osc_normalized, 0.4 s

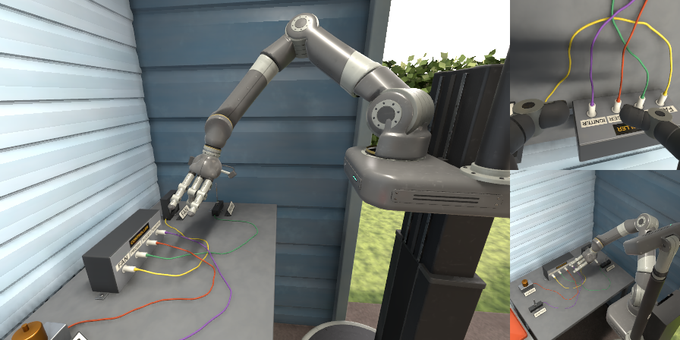R 643 -17 155, 29 25 -92, -8 97 24, 50, tips 0 -38 159, 30 125 157, 0 35 161, -30 125 157. Base. Camera 310 646 509, 17 -93 -31, -98 -18 -2

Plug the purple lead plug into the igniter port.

done
